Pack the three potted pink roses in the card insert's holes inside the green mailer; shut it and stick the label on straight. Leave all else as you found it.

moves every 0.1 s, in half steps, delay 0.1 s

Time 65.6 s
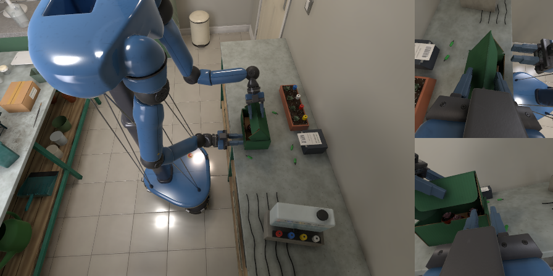C559 R537762406600502502502503400030e433717358 L558750431513568428401517498050e472717482

R496494476530504520500 L488520500501500477500
R515492467528510519500 L488522500500500474500
R534494455528514519500 L491524499501500472500
R548496448528516519500 L493526500501500472500
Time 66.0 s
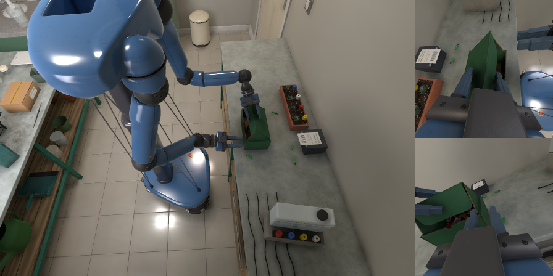C559 R537761400599516500496524403030e426714354 L555754431526565428406535498050e462719483

R563498441529518514500 L493526500501500472500
R575498437528516511500 L493524500501498477517
R585500439529514507500 L496516499501498496500
R589500444531510504500 L496506499500500514500
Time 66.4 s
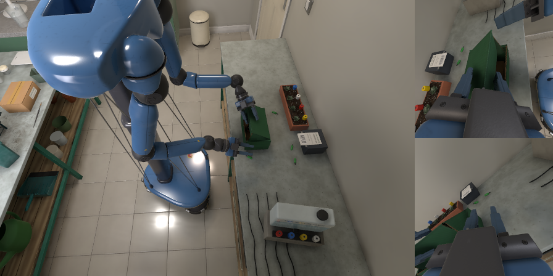C559 R552760386596526492481544412030e423716367 L553758431537559429415552498051e453721484

R593502453531508501500 L496502499500500526500
R596502463530506498500 L493500500501500532517
R597504475533506500500 L490500501500500533500
R595504486535506501500 L488498500500500533500
